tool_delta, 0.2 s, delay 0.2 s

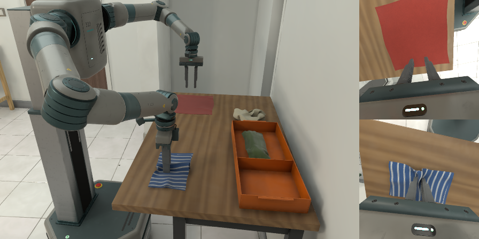R -50 611 826, 0 100 0, 11 0 99, 14. L 61 543 1513, -1 100 -5, -99 0 14, 36. Base. Camera 625, 0 45 89, 100 1 0

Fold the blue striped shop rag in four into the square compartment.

R500500503500501500493 L500500500 B500500500
